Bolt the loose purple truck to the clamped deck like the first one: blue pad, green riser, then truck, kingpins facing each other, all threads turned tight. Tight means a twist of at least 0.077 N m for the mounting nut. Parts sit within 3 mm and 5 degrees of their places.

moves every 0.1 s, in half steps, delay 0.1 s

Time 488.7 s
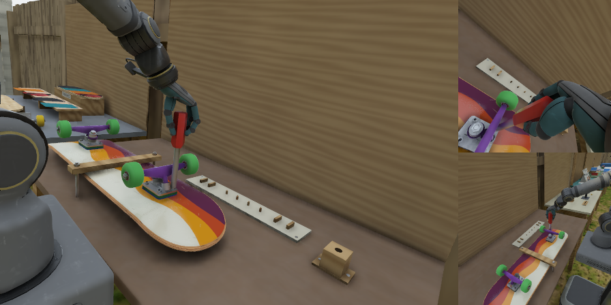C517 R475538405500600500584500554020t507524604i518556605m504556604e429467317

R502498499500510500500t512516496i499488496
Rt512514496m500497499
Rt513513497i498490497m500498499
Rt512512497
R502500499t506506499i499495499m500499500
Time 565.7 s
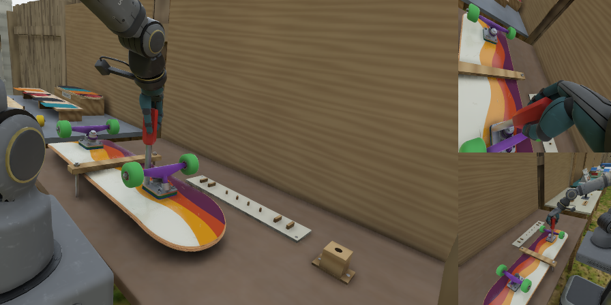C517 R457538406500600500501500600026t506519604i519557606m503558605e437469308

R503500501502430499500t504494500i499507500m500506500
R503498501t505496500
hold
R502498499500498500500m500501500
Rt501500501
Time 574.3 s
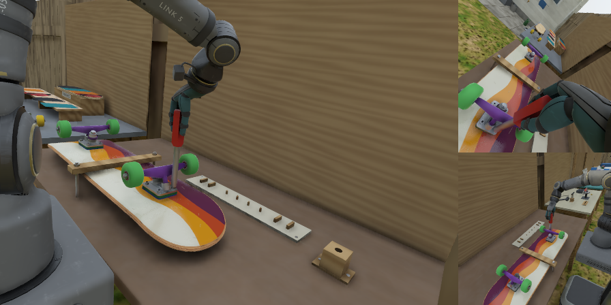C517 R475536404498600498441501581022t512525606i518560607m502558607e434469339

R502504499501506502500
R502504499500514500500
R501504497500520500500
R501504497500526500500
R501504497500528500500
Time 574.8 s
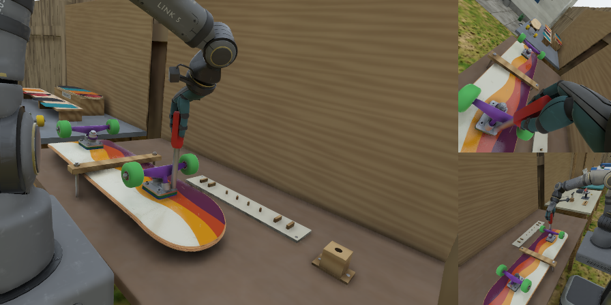C517 R475537404498600498448500586022t512525606i518560607m502558607e435468336

R502502499500526500500
R503500501500518500500
hold
hold
hold
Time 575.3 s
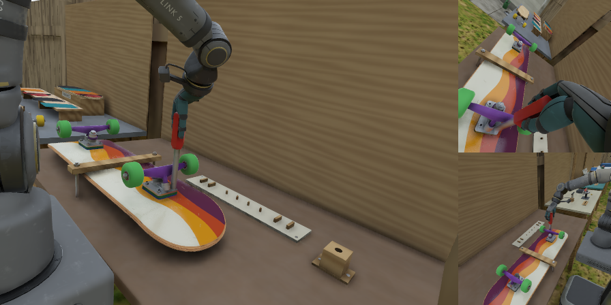C517 R475538404498600499461500592022t511525606i518560607m502558607e443468323

hold
R500500500t500501499i500497499m500498499
R498500501t501500500i500499500m500499500
R497500503t500499500i500501500m500501500
R497502503500496500500i500503500m500502500
R498502501500480500500t500499500i500503500m500503500
R500500500500464500500t500498500i500503500m500503500e434504608
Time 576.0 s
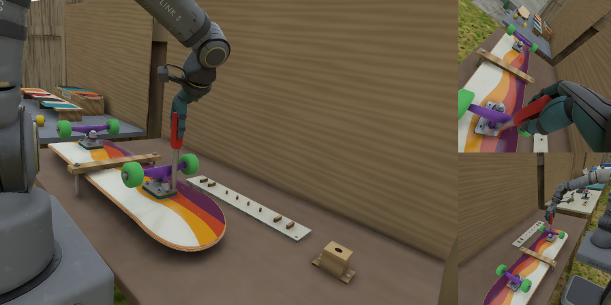C517 R474538404498600498460500592026t511522606i519562607m502560607e443468323

R503498501502466499500t501492499i499505499m501506499
Rt502490498i499506498m501509498
Rt502493499i499502499m501505499
R502500499m501500499
Ri500498500
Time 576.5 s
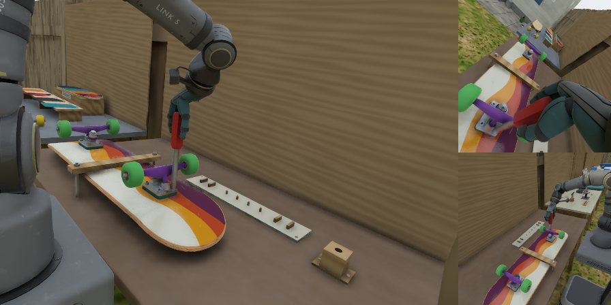C517 R474538404498600499445500583041t512513605i518567606m503568606e434469338

Rm500498500
R502500499t500501500
Rt500505500i500496500m500496500
R502500499500502500500t500510500i500490500m500491500
Rt500503499i500498499m500499499
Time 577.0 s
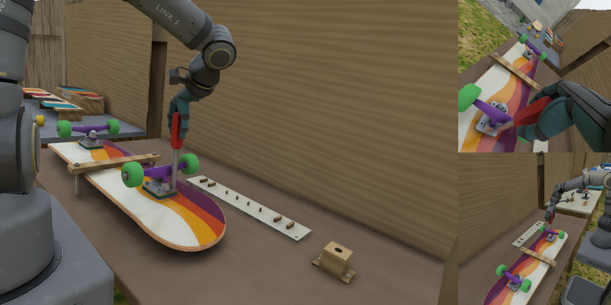C517 R474538404498600499445500583035t513515605i518563606m503564605e434469338

R502500499502504499500t501511498i500493499m500496499
R501498497501504497500t500504500i500496500m500496500
R501496497501504497500t500500501i500499500
R501494497501504497500t500501500i500498500m501500500
R502496499500508500500t501514496i500492498m500498499
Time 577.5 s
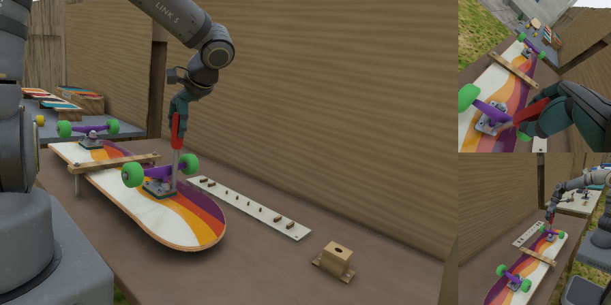C517 R474538404499600499447500585026t513520605i518558605m503558606e436468334

R502498499500516500500t503525491i499485496m500494498e538498444
R502500499498536501500t503529488i499482494m500491497
R502498499500554500500t503527489i499481493
R503496501502566499500t504527489i499479493m501489496
R503494501504562499500i499480493
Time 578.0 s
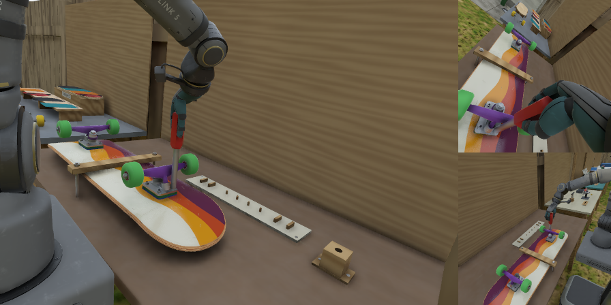C517 R474538404499600499467501595021t510524604i518557605m503558605e444468321

R501494502502542499500t507525490i499482494m501490496
Rt510524491i499484495m500491497
Rt511522492i498486495m500492497
Rt512519494i498488496m500493498
Rt512517495i498489497m500494498
Rt511515496i498490497m500495498
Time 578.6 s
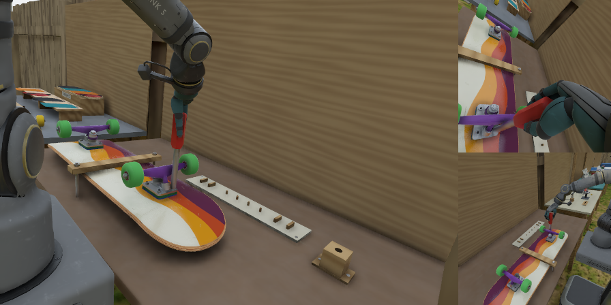C517 R474538404499600500490500599020t507524604i519556605m503558605e443469313

R503498501t505507499i499495499m500498500
R502502499t499500500i500499500m500501500
R502502499500498500500t499500500i500501500m500502500
R502502499500494500500t500499500i500502500m500503500
R502502499500478500500t500498499i500502499m500503500
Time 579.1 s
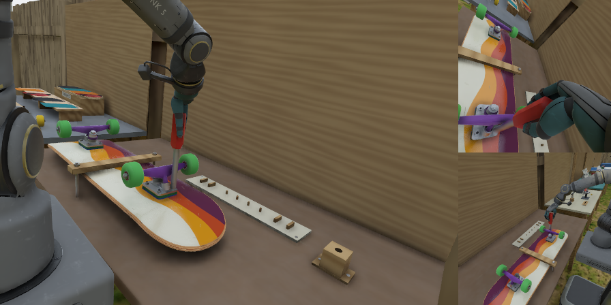C517 R474538404499600500490500599023t507522604i520557606m503558605e443469313

R502502499498458501500t500496499i500504499m500504500
R502504499498440501500t503492500i499507500m500507500
R502502499498432501500t504493500m500504500
R501498502502446499500t504496501i499503500
Rt503498501i499501500
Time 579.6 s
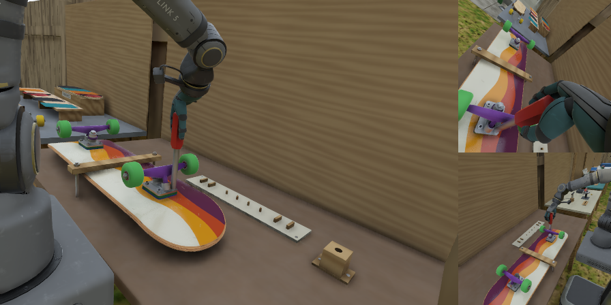C517 R474539404499600499460501592037t509515604i519564605m503565605e443468323

Ri499500500
R504498499500496500500
Rt501500500e500500500
Re503500497
R500500500
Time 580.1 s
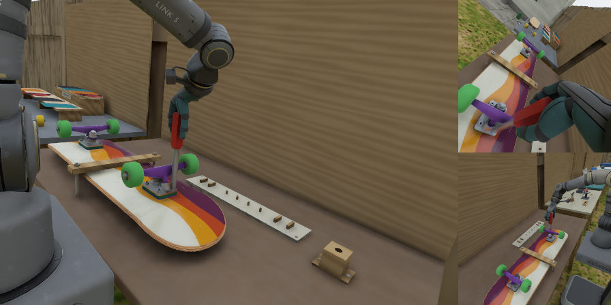C517 R474538404499600500448500585039t512513605i518565605m503565605e436468333

hold
hold
hold
R502500499500502500500t500504500i500496500m500496500
Rt500510500i500491500m500491500
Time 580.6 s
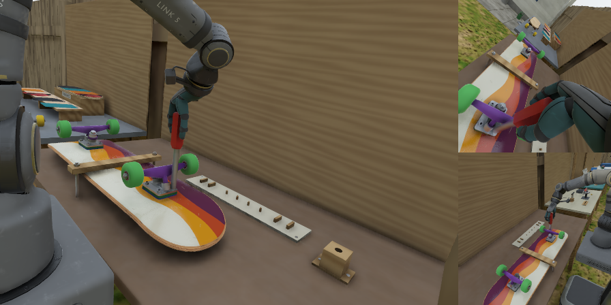C517 R474538404499600500448500585039t512513605i518565605m503565605e438468332

Rt500504500i500498500m500499500
R503500501502502499500t501513497i500492498m500496499
R503498501t500503500i500496500m500496500
R503496501500504500500t500498500i500501500
R500494500500510500500t501505499i500498500m501500500e526500459
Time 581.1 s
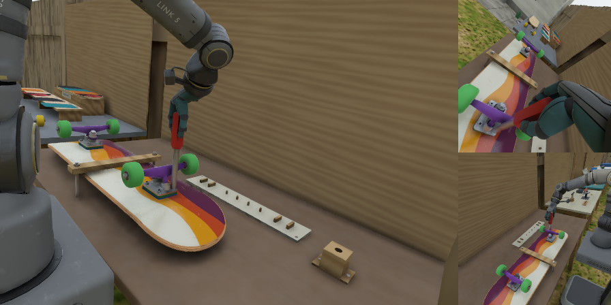C517 R474538404500600500449500586024t513522604i518559605m503559605e438468330

R500496500500520500500t502518495i499491498m501498499e537502441
R502500499500538500500t503528490i499484495m500494497
R502498499500554500500t503527489i499483494m500491496
R502498499500566500500t504527489i499481493m500488496
R501496502502566499500
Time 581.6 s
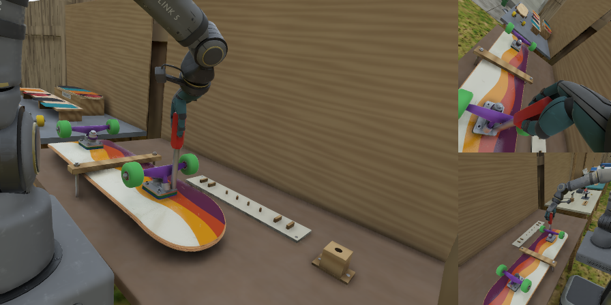C517 R474538404500600500466500594022t511524604i518558605m503559605e444468319

R503496501502548499500t507526489i499482494
Rt510527489
hold
Rt512525490i499484495m501491497
Rt512524491i499486496
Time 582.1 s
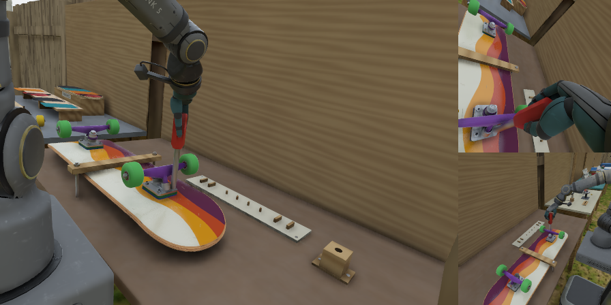C517 R474538404500600501496499600020t507524604i518556605m503558605e442469312

Rt512522492m500492497
R502498499500508500500t511521493i499487496
R502498499500518500500t511520493i498488496m500493497
R502498499500522500500t512519494m501494498
Rt512518494
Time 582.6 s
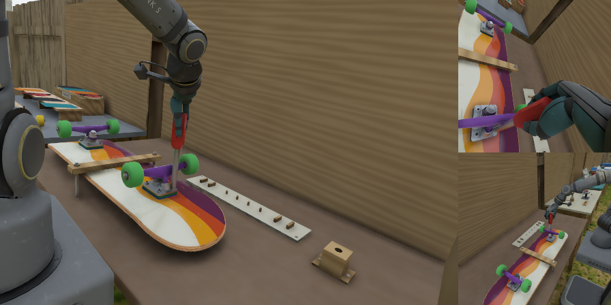C517 R474538404500600501499499600020t508524604i519557605m503557605e442469312

R503498501
Rt513519493
hold
Rt514521493i498487496m500494498
Rt511516495i499490497m500496499
R502500499t504506499i499497499m500499500
R502502499500500500500t500499500i500501500m500501500
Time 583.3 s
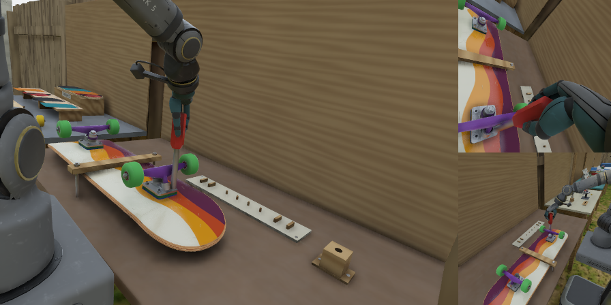C517 R474538404500600501505499600021t509524604i519557605m503557605e441469312

R502504499500494500500t500499500i500501500m500502500
R502504499498482501500t500498500i500501500m500502500
R502504499498446501500t501498500i500502500m500503500
R502504499498414501500t501493500i500506500m500506500
R501498502500418500500t503492500i499507500e512496566
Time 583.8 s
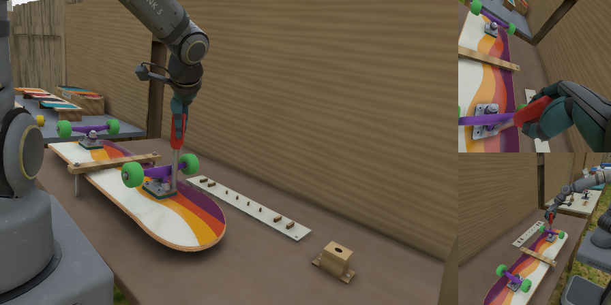C517 R474539404500600499488501599027t508520604i519560605m503560605e442469313

R501496504502448499500t503494500i499504500
Rt503497500
hold
hold
hold
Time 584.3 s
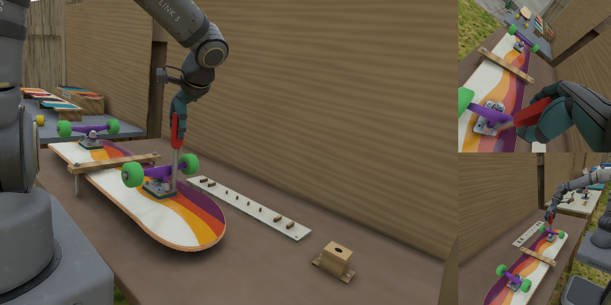C517 R474538404500600500459500591039t512514604i518565605m503565605e443468322

Rt501507501i500496501m500497501
Rt501506501i501497501
Rt501507501i501497501m500497501
Rt501508500i500497501m500497501
Rt501508500i500496500m500496501
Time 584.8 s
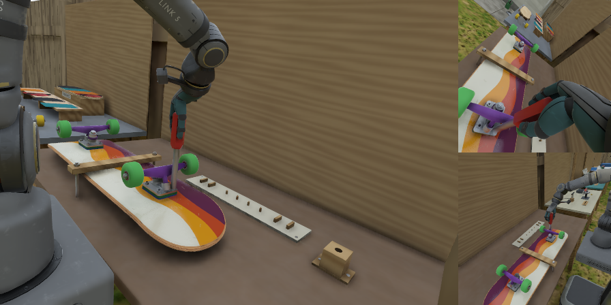C517 R474538404500600500459500591029t513520605i519562606m503562606e443468322

Rt501507500i500495500m500496501
Rt501511498i500494499m500495500
Ri499493499m500494499
Rt500511498
Rt500512498
Rm500495499
Rt499511498i500494499
hold
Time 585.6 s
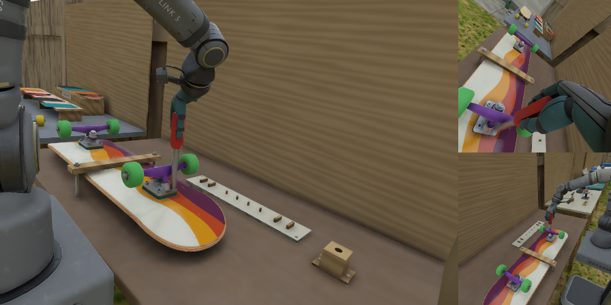C517 R474538404500600500459500591023t513524606i518560607m503560608e444468322

hold
R502488499
R502474499
R503450501
R504434499500502500500
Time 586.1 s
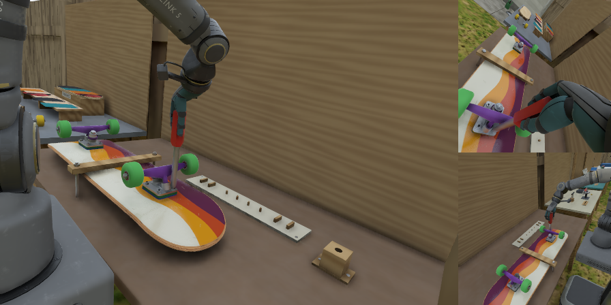C517 R474536404500600500459500591023t512524606i518560607m503560608e444468321

R520426495500510500500
R540434488502520499500
R573464479500536500500
R600496470500550500500
R617518464500558500500
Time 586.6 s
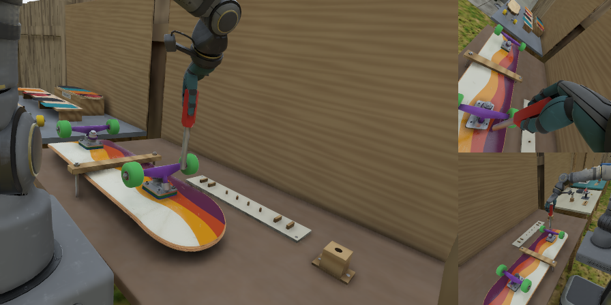C517 R482524402500600500472500596023t512524606i518560607m503560608e444468317

R623526464500562500500
R625528463500562500500
R625526463500562500500e465502614
R625524463501562497500e473512630
R627526462501562497500
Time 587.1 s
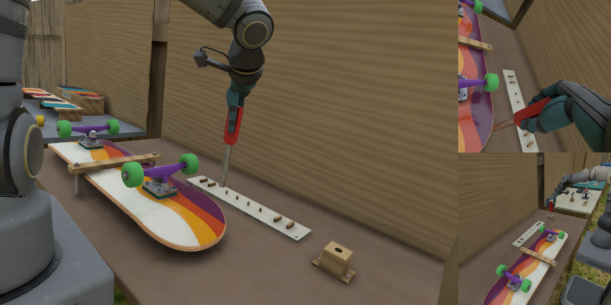C517 R507529394499600500516500599023t512524606i518560607m503560608e440468328

R627530462501562497500
R627530462500562500500
R625530463500562500500
R625528463500562500500
R623528464501562497500e561554566
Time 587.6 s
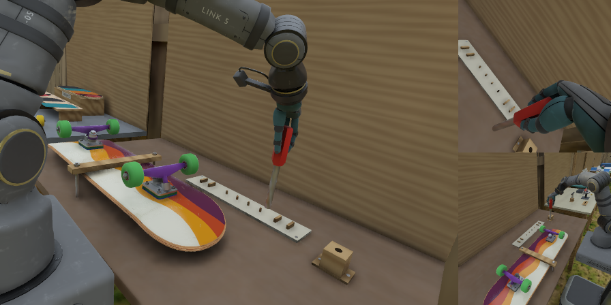C517 R534535386500600500558500581023t512524606i518560607m503560608e444474351

R623528464501562497500
R623528464499562498500
R621526464499560498500
R612524468499556498500
R595520473501548497500
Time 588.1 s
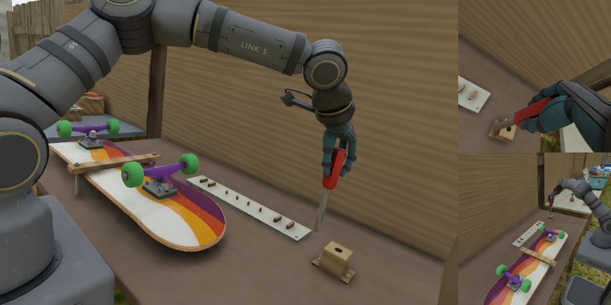C517 R560541378500600500588500548023t512524606i518560607m503560608e459487363

R562512483501532497500
R531504491
R510500499
hold
hold
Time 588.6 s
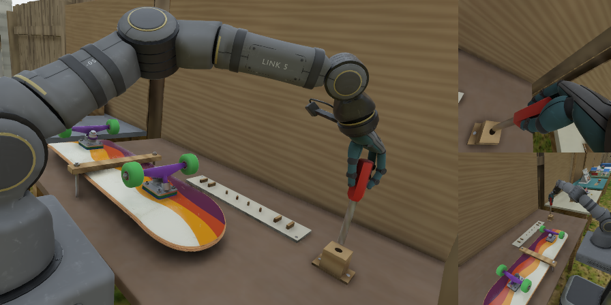C517 R570544375501600500595499531023t512524606i518560607m503560608e467495365

hold
hold
hold
R498496501
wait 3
R499500498496500501500
R499502496494500502500
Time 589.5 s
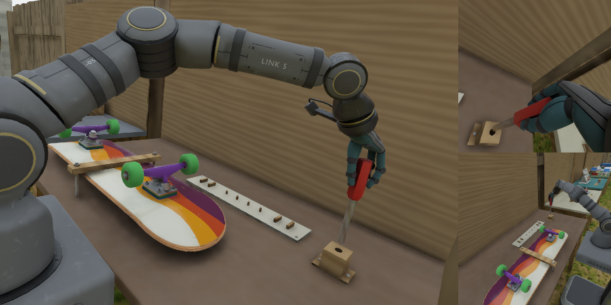C517 R570543376501600500595499531023t512524606i518560607m503560608e467495365

R499502496494500502500
R499500498
hold
hold
R499506498
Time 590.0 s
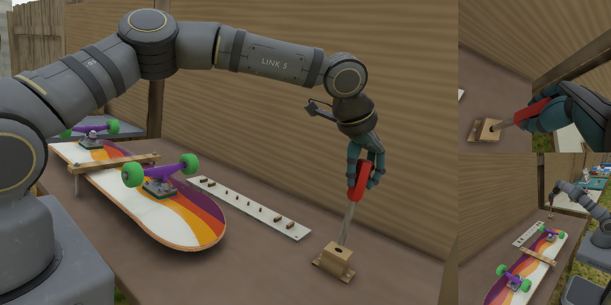C517 R570544375500600498595501531023t512524606i518560607m503560608e467496365

R499512498
R500518500
R500516500
R500514500
R500512500e501510508
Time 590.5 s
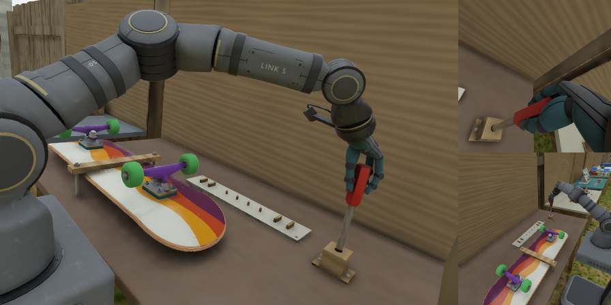C517 R570547375500600497595501531023t512524606i518560607m503560608e467496366

R500514500e503510508
R502514499
hold
R499504498
hold
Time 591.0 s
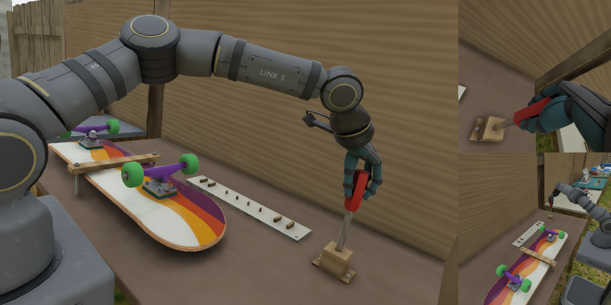C517 R570549375500600498595501531023t512524606i518560607m503560608e468497367

hold
hold
R502498499
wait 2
R500514500
R500528500
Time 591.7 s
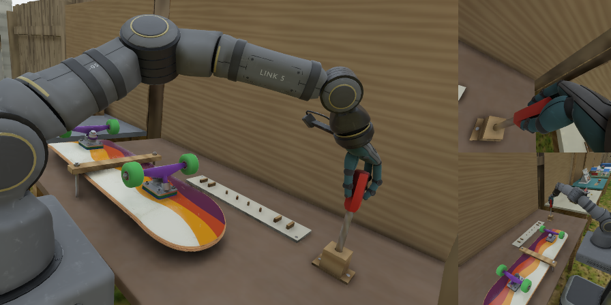C517 R570549375500600498595501531023t512524606i518560607m503560608e468497367

R500542500
R500542500
R500536500498500501500
R500526500
hold
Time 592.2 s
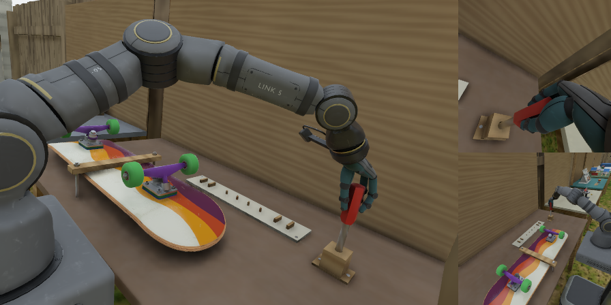C517 R570557375500600497595501531023t512524606i518560607m503560608e468499367

R500506500
hold
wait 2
Rt499502499i500496499m500496499
R499500498500498500500t500501500i500498500m500499500
Rt501500500i500501500m500501500
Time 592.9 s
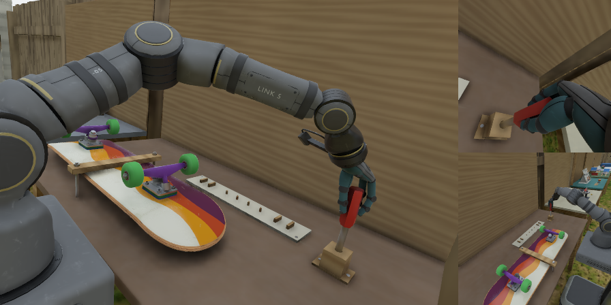C517 R570559375500600497595501531024t512523606i519559607m503560608e468500368

R499496498t501500500i500502500m500502500
R500478500t500499500i500503500m500503500
R502454499500502500500t500498500i500503500m500503500
R502430499t500495499i500504499m500504499
R499418498502502499500t500491498i499506499m501506498
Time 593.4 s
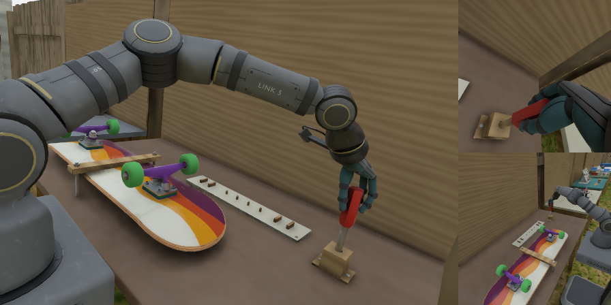C517 R570556375500600497595501532029t512521606i519562607m503563608e468499367

R487420494507500502500t501488498i499509499m501509498e488474489
R472426486514500504500t501487499i499511499m500511498
R451446475524500509500i500506499m500506499
R435464465531500510500t500496500i500501500m500501500
R426480462534500513500i500499500
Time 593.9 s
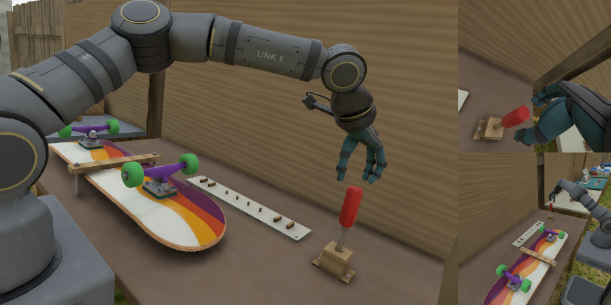C517 R566540373498600503595500531055t513507605i518574605m503575605e464492364

R426486462534500513500
R434490470529500511500m500499500
R449492475524500509500e469466466
R469496485515500506500
hold
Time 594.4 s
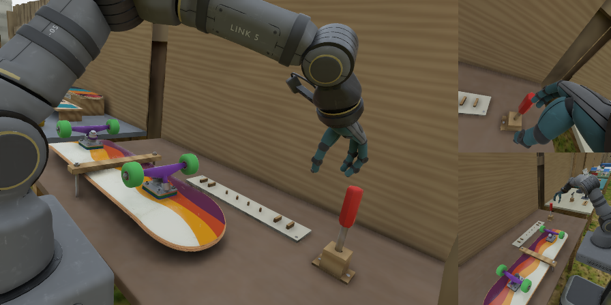C517 R551536367491596527595500531055t513505605i518573605m503573606e455479355

R497500497
hold
hold
hold
hold
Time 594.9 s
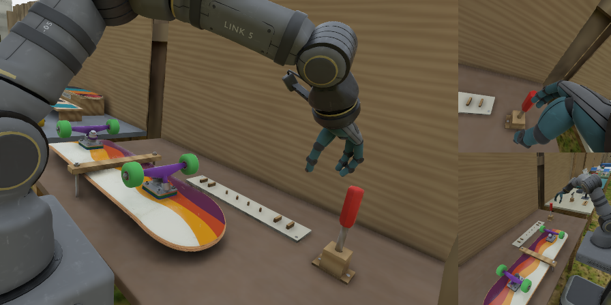C517 R549536366490595530595501531055t513505605i518573605m503573606e454478354

hold
R503500501
hold
hold
hold
